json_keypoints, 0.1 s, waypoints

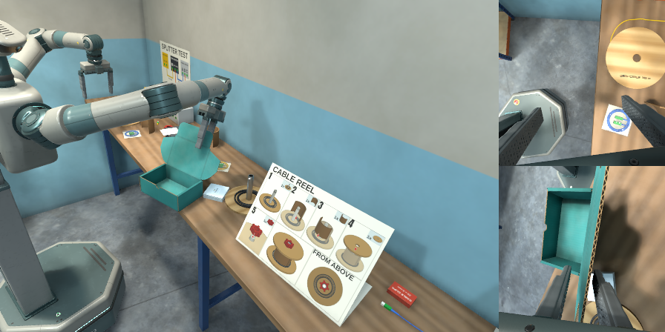R 523 -515 194, -45 -6 -89, 88 9 -46, 35. L 482 237 237, 0 17 -98, 100 0 0, 128. Base. Camera -222 -1321 755, 69 51 -51, 63 -77 8
{"right": {"points": [577.2, -508.2, 300.9, 498.2, -517.4, 206.8, 547.2, -512.3, 181.5]}, "left": {"points": [482.3, 216.2, 355.2, 556.2, 237.1, 237.0, 408.2, 237.0, 237.1]}, "base": [0.0, 0.0, 0.000]}

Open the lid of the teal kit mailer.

{"right": {"points": [569.3, -474.3, 292.7, 490.2, -481.2, 198.6, 539.2, -476.4, 173.3]}, "left": {"points": [483.0, 216.1, 355.0, 557.0, 236.2, 236.8, 409.0, 236.7, 236.8]}, "base": [0.1, -0.1, 0.000]}
